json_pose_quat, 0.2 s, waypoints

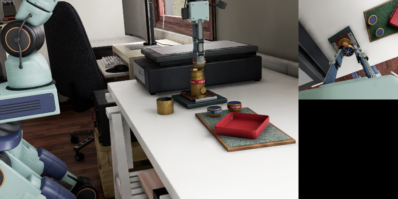R 579 -57 903, -1 0 -100, -27 -96 0, 42. Base. Camera 39 -1205 1110, 28 92 -26, 95 -31 -7
{"arm": {"position": [0.579, -0.057, 0.903], "rotation": [0.002, 0.991, -0.136, -0.004], "gripper": 0.042}, "base": [0.000, 0.000, 0.000]}

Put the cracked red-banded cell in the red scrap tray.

{"arm": {"position": [0.574, -0.105, 0.906], "rotation": [0.002, 0.991, -0.137, -0.003], "gripper": 0.038}}
